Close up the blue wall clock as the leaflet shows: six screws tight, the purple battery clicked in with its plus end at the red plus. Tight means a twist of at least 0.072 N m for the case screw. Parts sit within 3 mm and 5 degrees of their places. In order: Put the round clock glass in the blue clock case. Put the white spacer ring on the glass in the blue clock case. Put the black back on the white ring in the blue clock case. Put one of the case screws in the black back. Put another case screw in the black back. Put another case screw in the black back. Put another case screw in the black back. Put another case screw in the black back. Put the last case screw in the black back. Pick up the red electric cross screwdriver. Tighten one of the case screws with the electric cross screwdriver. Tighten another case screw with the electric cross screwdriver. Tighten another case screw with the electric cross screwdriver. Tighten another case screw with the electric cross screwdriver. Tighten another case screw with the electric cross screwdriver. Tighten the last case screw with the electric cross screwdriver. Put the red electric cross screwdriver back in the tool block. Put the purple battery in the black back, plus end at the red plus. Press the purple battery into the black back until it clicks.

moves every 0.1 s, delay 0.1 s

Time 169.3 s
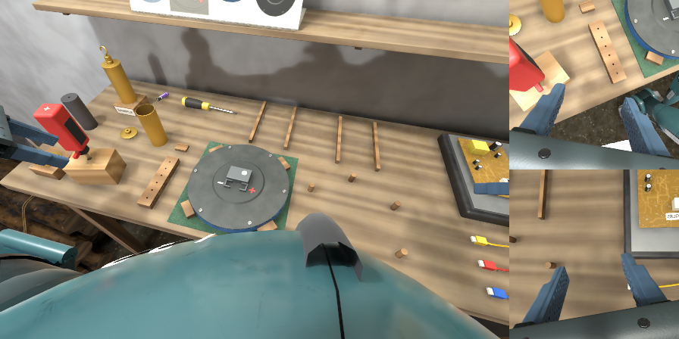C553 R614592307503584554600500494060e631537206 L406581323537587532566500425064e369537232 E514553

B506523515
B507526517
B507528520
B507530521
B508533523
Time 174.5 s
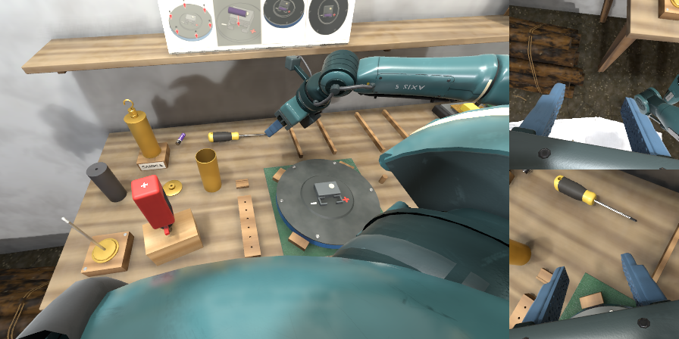C550 R511597368455581536564501577060e603539317 L369582221500587550600500499064e413538134 E465550

R461523508504487506500
R460522508504487507500
R460523508505487507500
R460522508505488507500
R459518510504489507500
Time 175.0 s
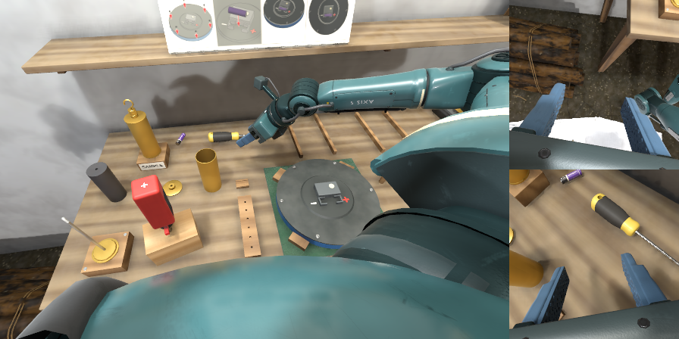C550 R489609373438572529543501590060e589547329 L369582221500587550600500499064e413538134 E465550

R459513513503491506500
R458508516502493505500e465510518
R458504518502494505500e463508517
R458502518502495504500
R459503518501495504500
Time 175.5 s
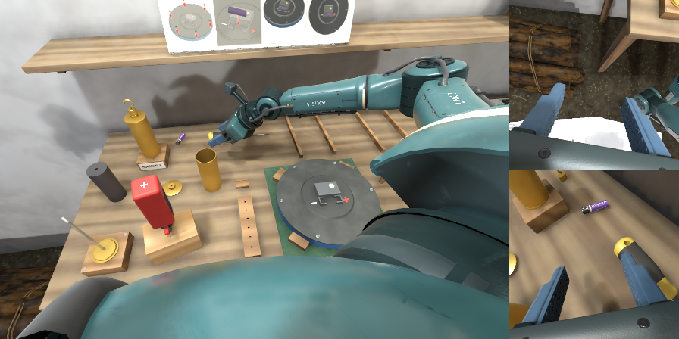C550 R467613382428565523530500595060e570553339 L369582221500587550600500499064e414538134 E465550

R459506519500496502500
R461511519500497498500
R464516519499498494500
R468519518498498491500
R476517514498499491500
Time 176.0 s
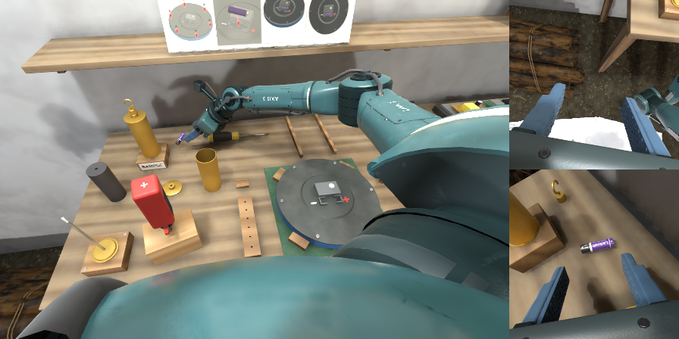C550 R446620392430570517524500597060e544561341 L369582221500587550600500499064e413538134 E465550

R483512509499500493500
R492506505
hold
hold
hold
